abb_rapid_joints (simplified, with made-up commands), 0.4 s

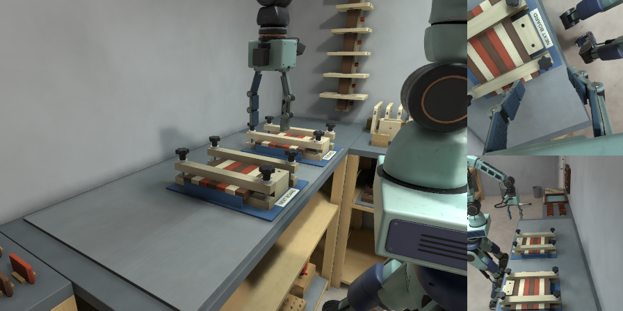R joints -2 -2 -17 126 -1 56 95, 351 -88 254, 0 0 -100, -94 33 0, 80. Torso joints 365. Base. Camera 147 590 401, 38 -87 -32, -92 -40 0
MoveAbsJ [-2.2,-2.0,-17.0,125.8,-1.0,55.9,95.1], v10, fine, tool0;
g_MoveTo 80.5;
Set_torso [365.0];
Set_base [0.0,0.0,0.0];

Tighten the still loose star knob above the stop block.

MoveAbsJ [-2.2,-2.5,-16.8,124.8,-1.1,57.7,95.2], v20, fine, tool0;
Set_base [0.0,-0.1,0.0];
